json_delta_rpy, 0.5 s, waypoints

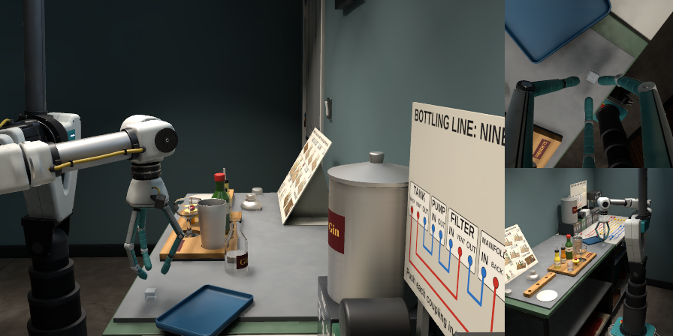R 379 -339 77, 0 1 -100, -100 -1 0, 36, tips 0 -24 199, 21 12 200, -21 12 199. Base. Camera 615 -1276 481, -2 98 -19, 100 2 -2

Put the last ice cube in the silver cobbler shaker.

{"arm": {"position": {"x": -2.3, "y": -8.1, "z": -20.8}, "rotation": {"roll": -0.5, "pitch": 0.1, "yaw": 0.4}, "thumb": {"thumb_x": 0.0, "thumb_y": -0.1, "thumb_z": 0.0}, "index": {"index_x": 0.1, "index_y": 0.0, "index_z": -0.1}, "middle": {"middle_x": 0.3, "middle_y": -0.4, "middle_z": -0.1}}, "base": {"forward": -0.1, "left": 0.1, "turn_left": 0.0}}
